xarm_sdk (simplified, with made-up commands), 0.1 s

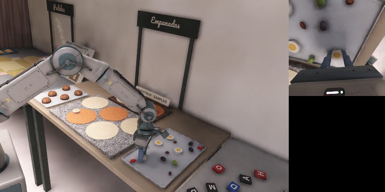R 615 -214 840, -1 0 -100, -82 -57 1, 37. Base. Camera 110 -804 1489, 58 70 -42, 80 -60 9
arm.set_servo_cartesian([614.5, -214.1, 840.2, 179.7, 0.4, -55.3])
arm.set_gripper_position(283)
base.move(0.0, 0.0, 0.0)

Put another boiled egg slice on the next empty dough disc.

arm.set_servo_cartesian([614.7, -214.2, 853.2, 179.7, 0.3, -55.3])
arm.set_gripper_position(267)
